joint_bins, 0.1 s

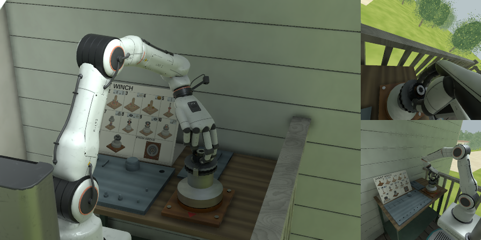R joints 9 21 95 -64 104 98, 529 -207 199, 0 -1 -100, -67 -74 1, 49, tips 21 31 177, 34 101 178, 8 100 178, -15 60 80, -31 59 73. Torso joints 500. Base. Camera -803 -580 952, 86 29 -42, 32 -95 1

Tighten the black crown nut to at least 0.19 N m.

131 134 119 129 142 134 64 128 128 128 128 128 128 128 128 128 128 128 128 128 128 128 128 128 128 128
